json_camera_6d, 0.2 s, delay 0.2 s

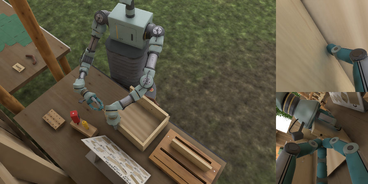R -266 113 1400, 73 63 -26, -9 46 88, 1, tips 0 -8 145, 8 5 146, -8 5 146. L -167 234 1411, -2 52 86, 67 -63 39, 13, tips 0 18 147, 9 -8 145, -10 -8 145. Base. Camera 2141, 2 -52 -86
{"right": {"position": [-0.266, 0.113, 1.400], "rotation": [-0.674, 0.624, -0.395, -0.087, 0.465, 0.881], "gripper": 0.001, "thumb": [0.000, -0.008, 0.145], "index": [0.008, 0.005, 0.146], "middle": [-0.008, 0.005, 0.146]}, "left": {"position": [-0.167, 0.234, 1.411], "rotation": [-0.740, -0.584, 0.334, 0.673, -0.627, 0.393], "gripper": 0.013, "thumb": [0.000, 0.018, 0.147], "index": [0.009, -0.008, 0.145], "middle": [-0.010, -0.008, 0.145]}, "base": [0.000, 0.000, 0.000]}

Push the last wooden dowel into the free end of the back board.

{"right": {"position": [-0.266, 0.113, 1.400], "rotation": [-0.674, 0.625, -0.395, -0.086, 0.464, 0.881], "gripper": 0.000, "thumb": [0.000, -0.001, 0.142], "index": [-0.002, 0.000, 0.140], "middle": [0.002, -0.002, 0.140]}, "left": {"position": [-0.167, 0.242, 1.425], "rotation": [-0.740, -0.584, 0.334, 0.673, -0.627, 0.393], "gripper": 0.046, "thumb": [0.000, -0.025, 0.110], "index": [-0.030, 0.017, 0.097], "middle": [0.029, 0.017, 0.097]}, "base": [0.000, 0.000, 0.000]}
